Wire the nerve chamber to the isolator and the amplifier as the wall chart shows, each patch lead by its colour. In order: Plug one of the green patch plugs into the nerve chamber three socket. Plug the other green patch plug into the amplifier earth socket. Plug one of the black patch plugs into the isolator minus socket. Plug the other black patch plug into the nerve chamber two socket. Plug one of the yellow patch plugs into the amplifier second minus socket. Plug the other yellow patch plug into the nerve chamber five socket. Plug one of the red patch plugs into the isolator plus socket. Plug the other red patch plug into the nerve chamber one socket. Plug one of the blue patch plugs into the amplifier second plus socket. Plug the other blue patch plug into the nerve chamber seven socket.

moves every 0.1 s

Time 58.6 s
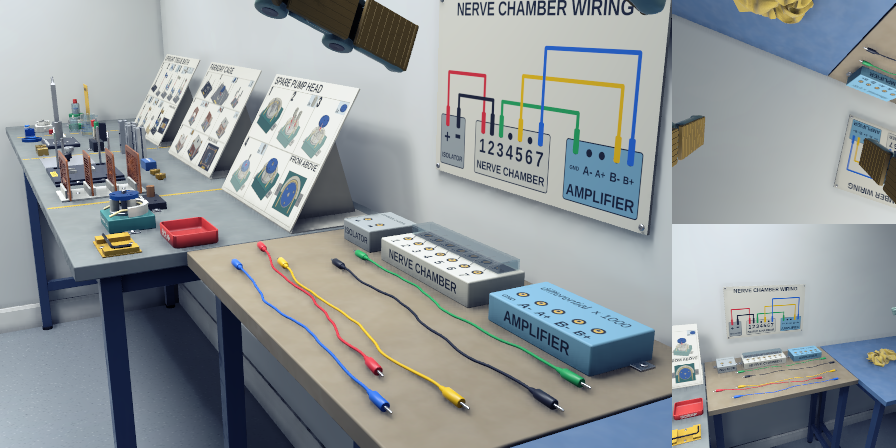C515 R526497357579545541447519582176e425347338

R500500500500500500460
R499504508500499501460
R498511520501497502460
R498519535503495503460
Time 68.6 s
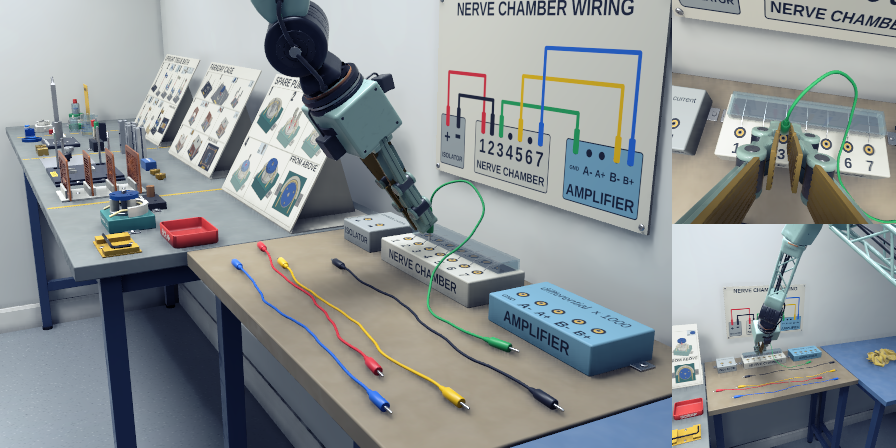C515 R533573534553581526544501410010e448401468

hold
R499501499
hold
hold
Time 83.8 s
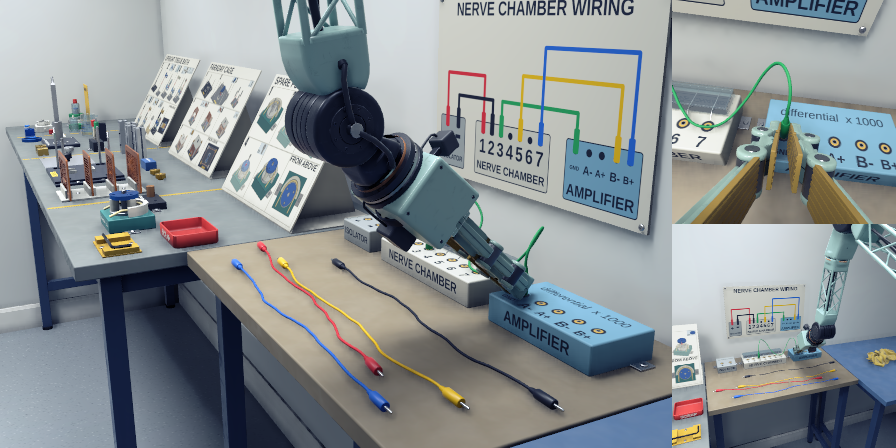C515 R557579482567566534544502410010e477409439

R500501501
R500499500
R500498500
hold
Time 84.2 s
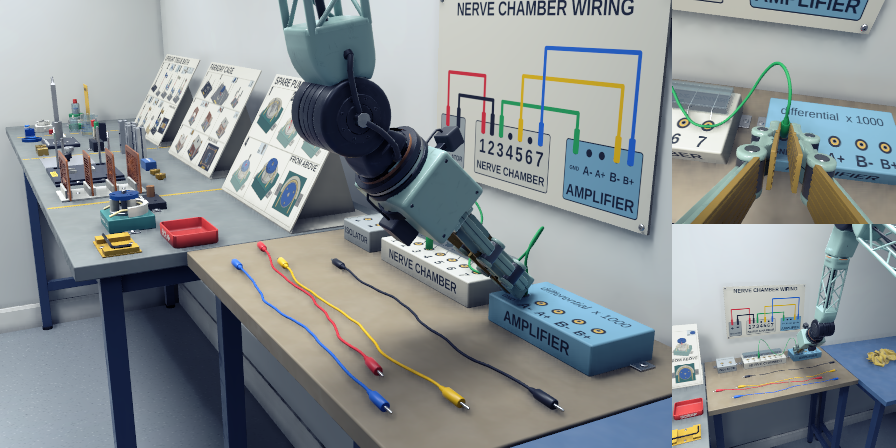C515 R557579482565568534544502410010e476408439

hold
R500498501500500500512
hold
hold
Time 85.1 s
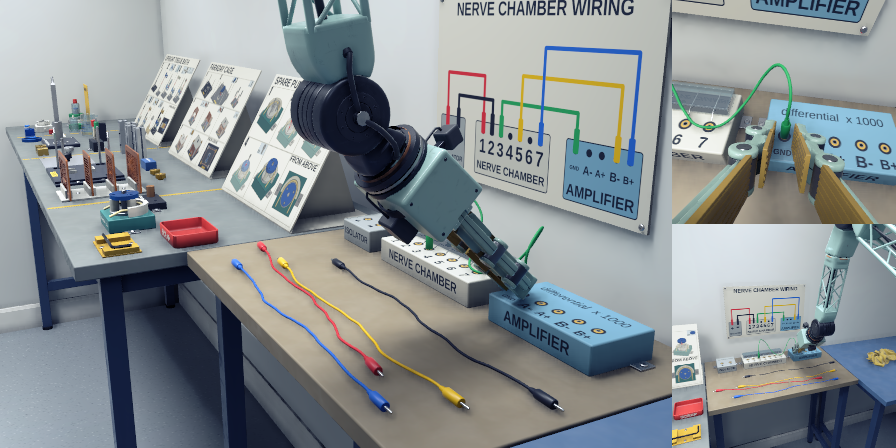C515 R557579482565568534544502410022e475406438

R474467492500504505500
R470468497501508509500
R471475505501512513500
R473483511502513515500
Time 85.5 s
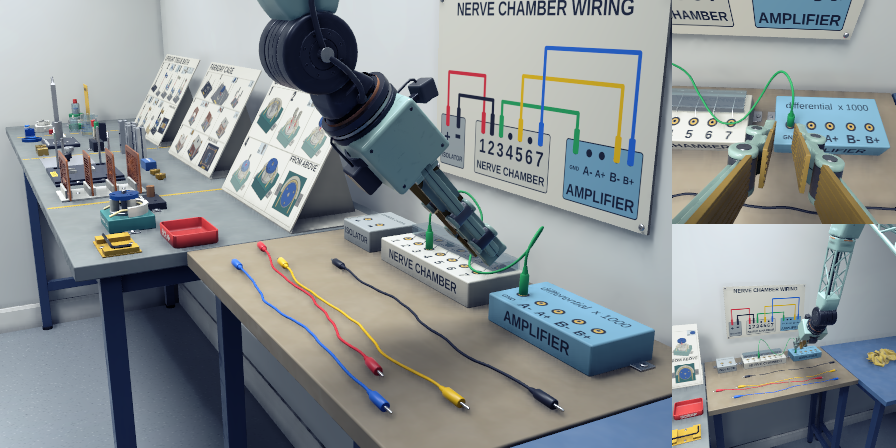C515 R545565480561573529534508406022e463390437

R478492517503513516500
R479496518504513516500
R481499520505513516500
R483503521505513516500
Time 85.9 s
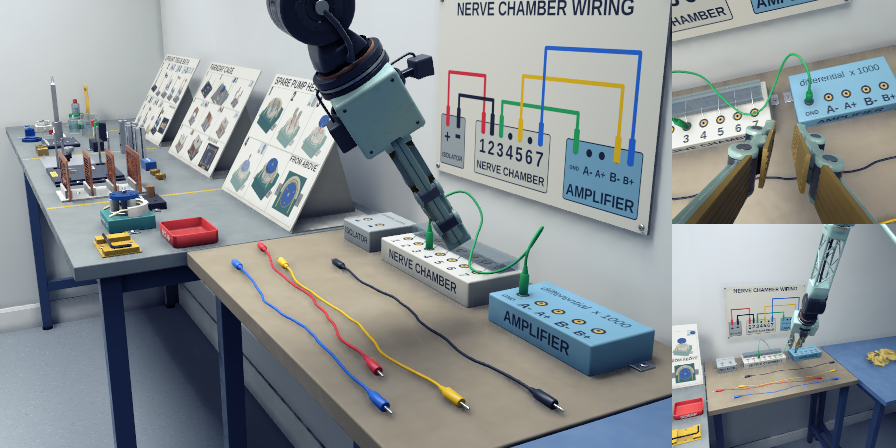C515 R537563487551583524515518403022e455384440

R485502521506513516500
R486502520507512516500
R487502518507511516500
R489502518507511516500
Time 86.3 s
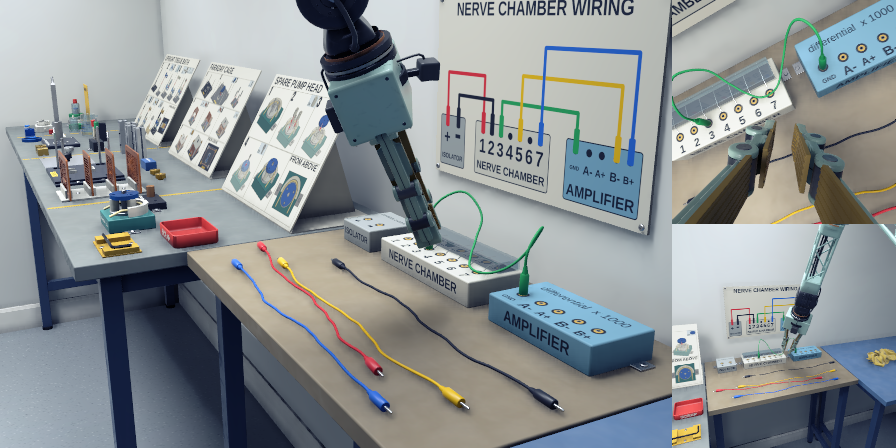C515 R530564494536590523492528404022e454384442

R490500519507511516500
R490501518508511516500
R490501518508511516500
R491502517508511516500
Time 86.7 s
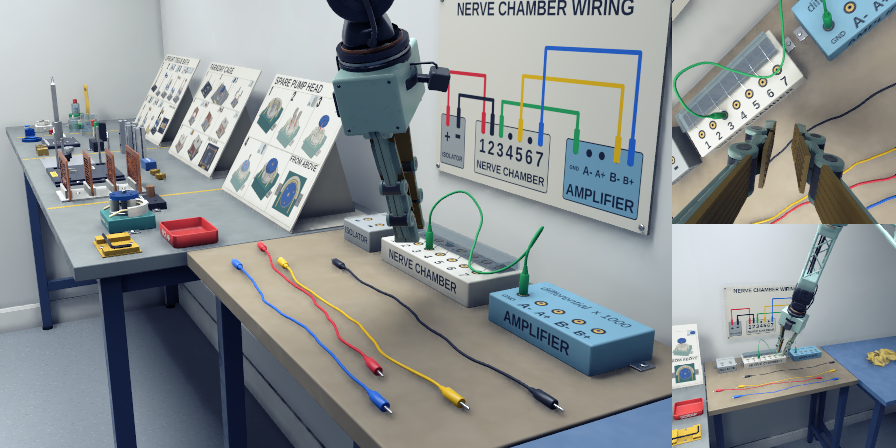C515 R525565503518594528467533412022e457387442

R491503515508510516500
R492504513509510516500
R492504513509510516500
R492506512509510516500
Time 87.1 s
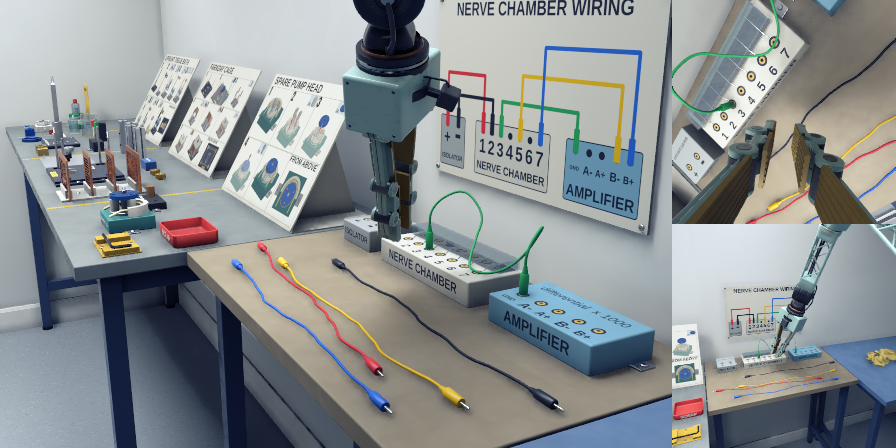C515 R521566509503593537446532422022e462391441

R493507512509510516500
R493508510510510517500
R494509510510509517500
R493509509509509517500
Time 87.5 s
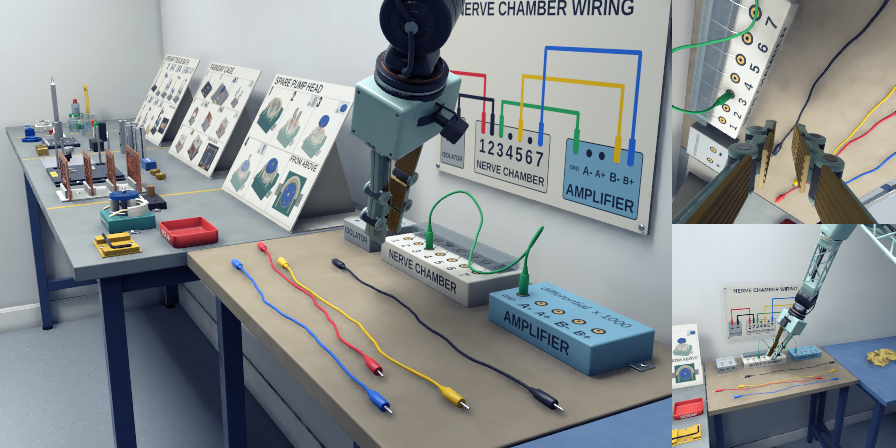C515 R518569514488587548429527435022e469399439

R493510509509509517500
R494511508509509517500
R495513507510509517500
R494514508510509517500
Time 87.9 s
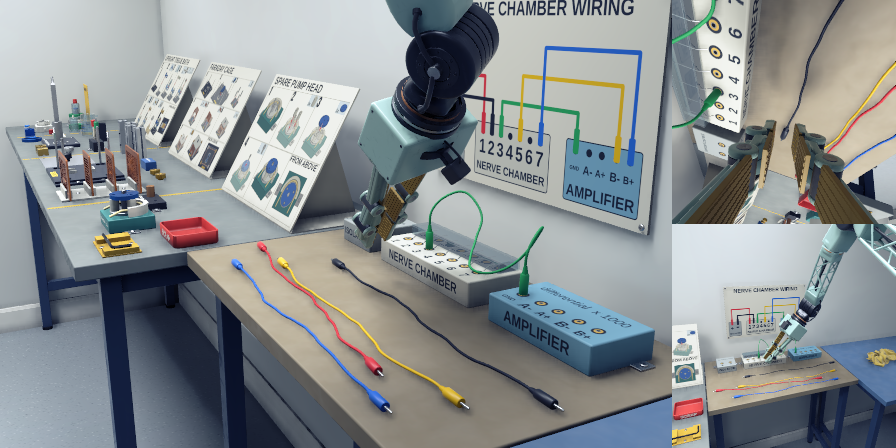C515 R515573519476576560416515447022e478409437

R492516508509508517500
R491518509508507516500
R490521511506504512500
R489519511504502507500
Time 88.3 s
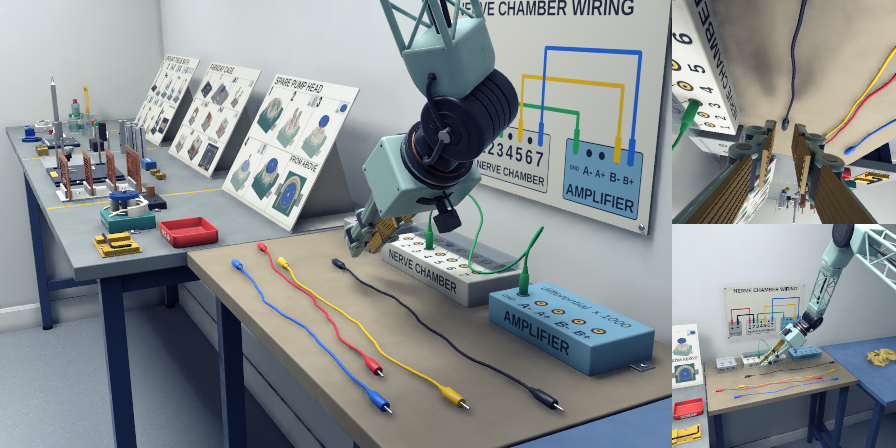C515 R512579523467564570410502457022e486423437

R493512507
R497504502501500501500
R500500499
hold
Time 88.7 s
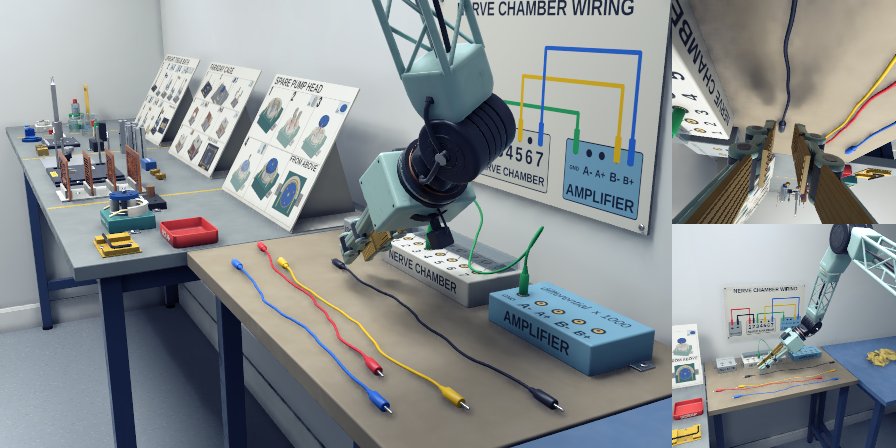C515 R510582525466562571410500457022e487427438

hold
hold
R496502508
R492504517
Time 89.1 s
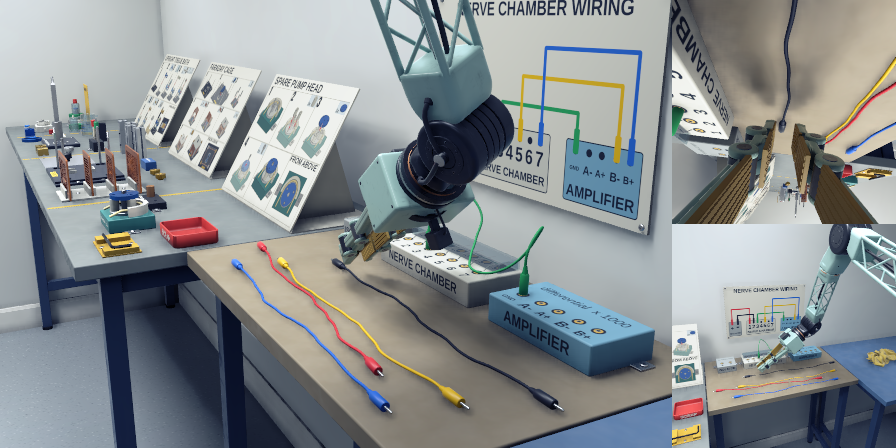C515 R509583527466561571410500457022e487428439

R488507525
R488509527
R489511524
R491512520
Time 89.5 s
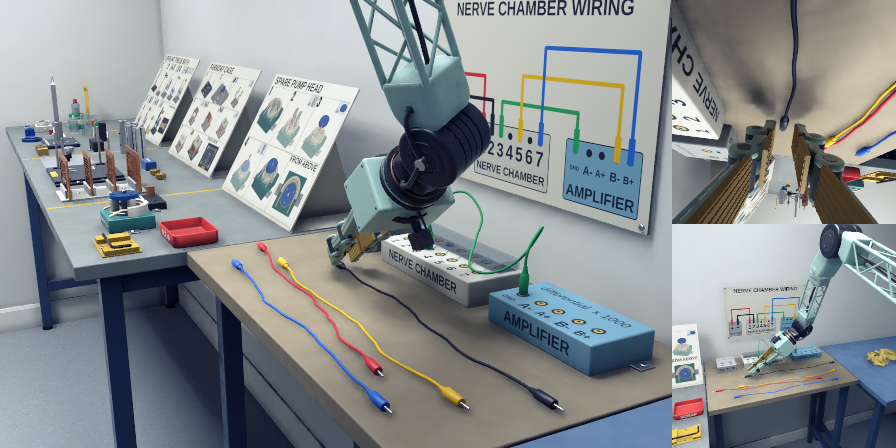C515 R504587538465562571410499456022e484431447

R494510512
R497508507
hold
R500501501
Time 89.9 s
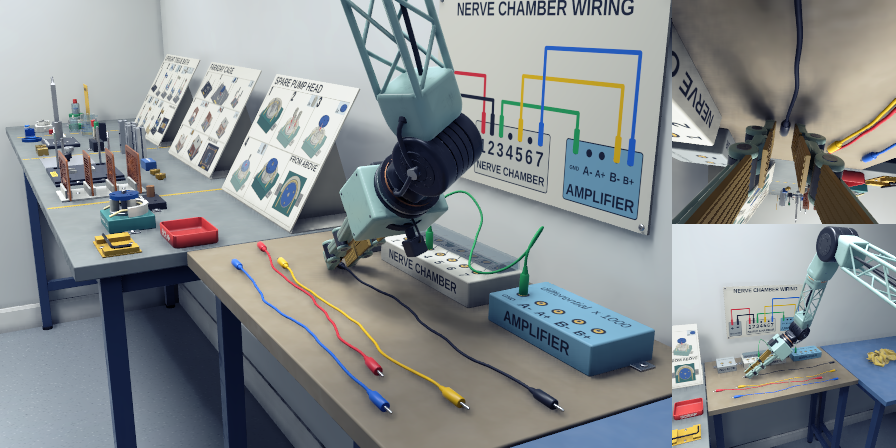C515 R503589540466562571410500457022e484434450

hold
R500500500500500500478
hold
hold
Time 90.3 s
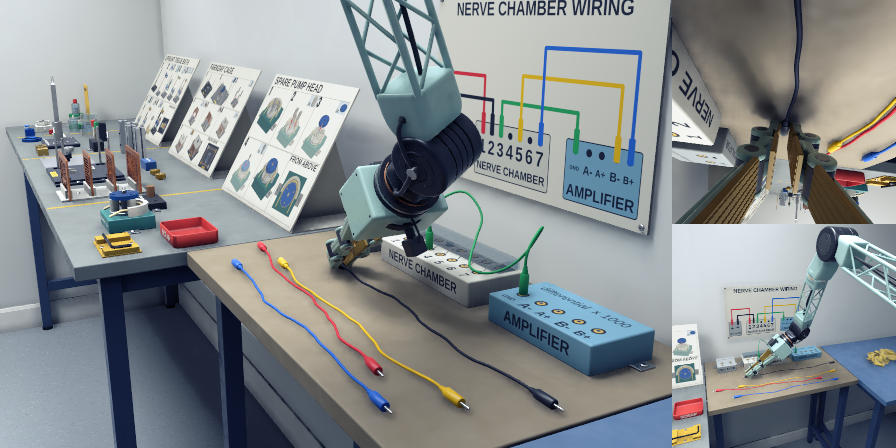C515 R503589540466562571410500457011e484434450

hold
hold
hold
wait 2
R500489501500500497500
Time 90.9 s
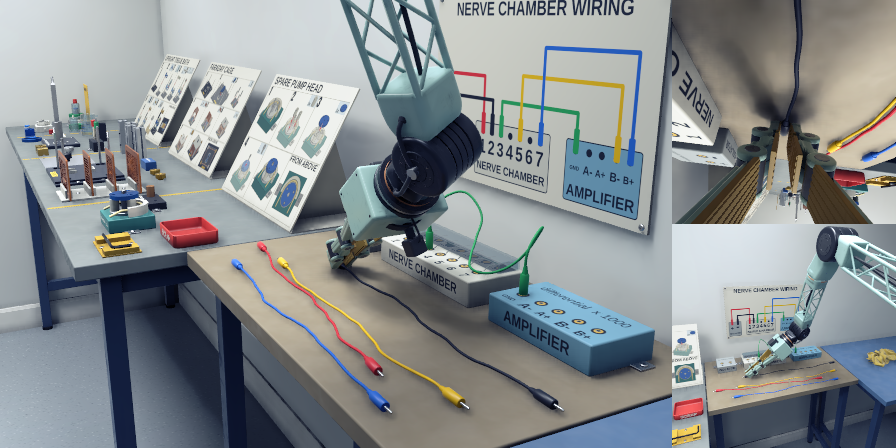C515 R503589540466562571410500457010e484434450

R501479502500499493500
R501475503499496488500
R502479505498494484500
R502483506497492483500
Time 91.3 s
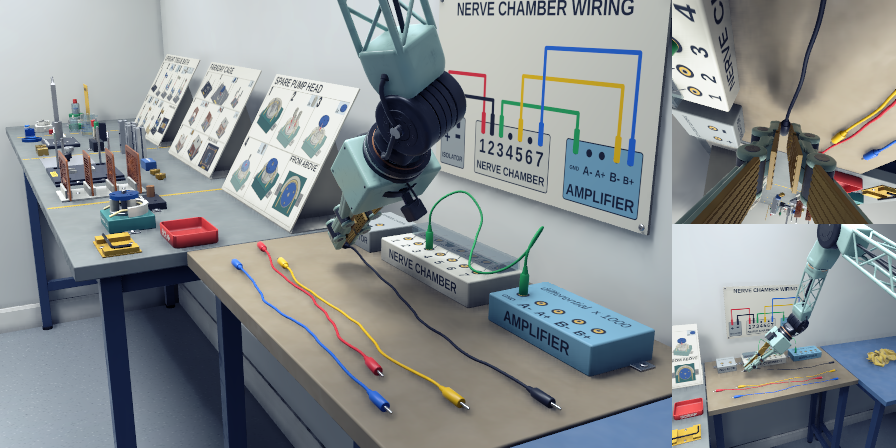C515 R504580542473567569414516451010e478422450

R502484506497492482500
R503485507497492482500
R502485507497493482500
R502486507496493483500
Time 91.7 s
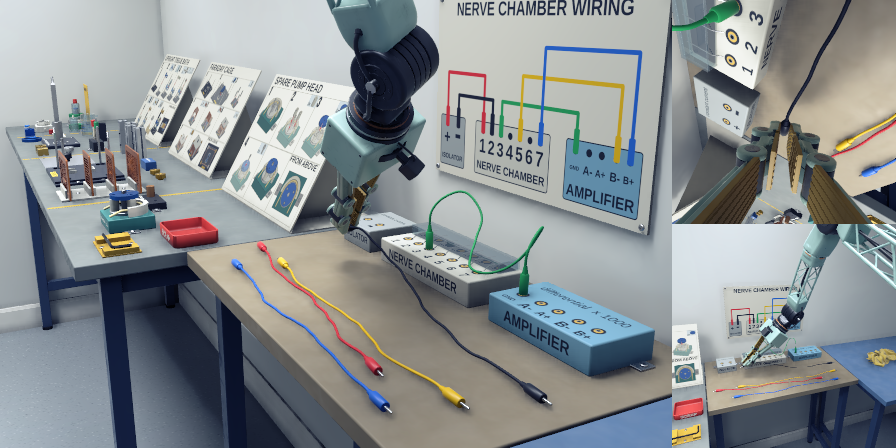C515 R505574545484575564426534441010e469411453

R503486507496492483500
R503487508495491483500
R503487508496492482500
R503488508496492482500
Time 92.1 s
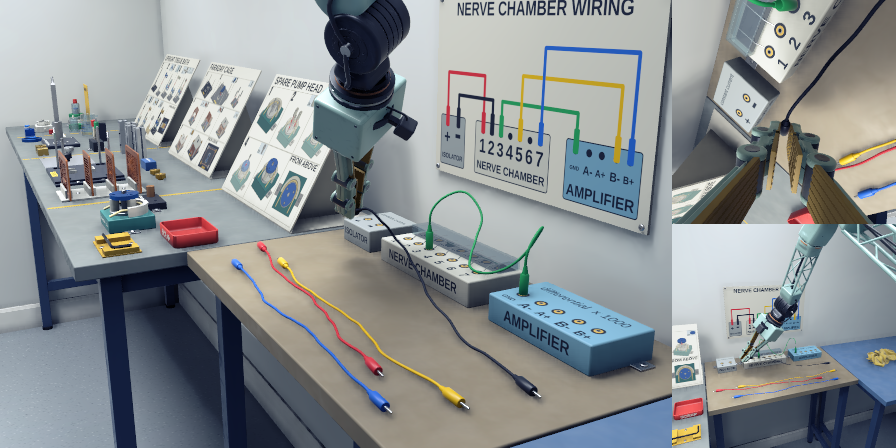C515 R506568548496581558445547431010e460403456

R504489509495492483500
R504490510495491484500
R504491511495491483500
R505491511495491483500
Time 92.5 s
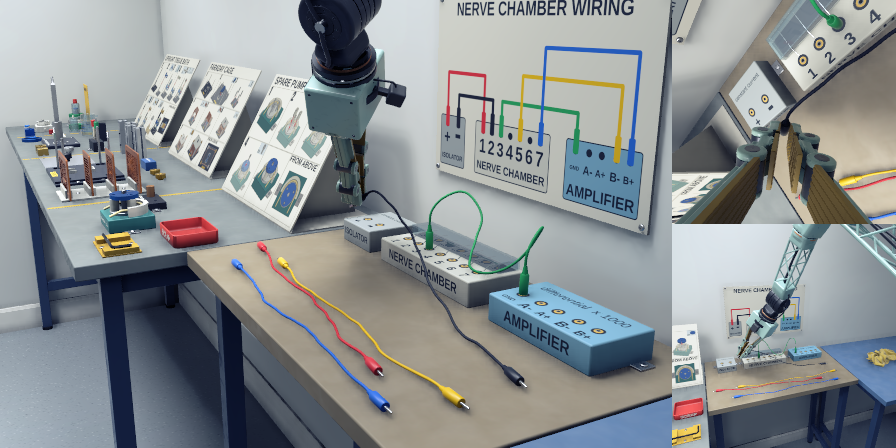C515 R508564552508584553466552422010e452397460

R505492511494491484500
R505494512494491484500
R505495512494491483500
R506495512493492483500
